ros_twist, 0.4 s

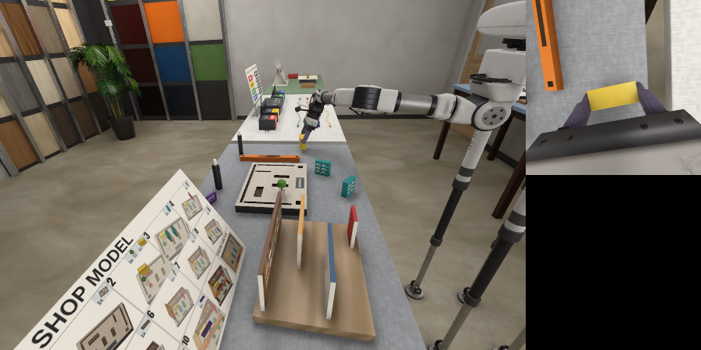R 817 -347 63, 36 5 -93, 15 -99 0, 74. Base. Camera 811 899 549, 16 -86 -49, -99 -16 -5

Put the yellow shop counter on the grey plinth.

twist: {linear: {x: 0.055, y: 0.163, z: 0.120}, angular: {x: 0.00, y: 0.00, z: -0.04}}
gripper: {position: 0.068}
cmd_vel: {linear: {x: 0.000, y: 0.000}, angular: {z: 0.000}}
